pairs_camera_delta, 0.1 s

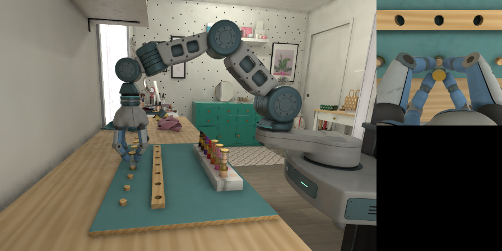R -181 93 637, -2 98 19, -59 14 -80, 22, tips 0 -21 158, 21 0 158, 0 20 158, -21 0 158. Base. Camera 282, 2 -98 -20

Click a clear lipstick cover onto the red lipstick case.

position x=+0 y=+0 z=+0 grip=-16 thumb thumb_x=+0 thumb_y=+2 thumb_z=-1 index index_x=-2 index_y=+0 index_z=-1 middle middle_x=+0 middle_y=-2 middle_z=-1 ring ring_x=+2 ring_y=+0 ring_z=-1 | base forward=+0 left=+0 turn_left=+0.0
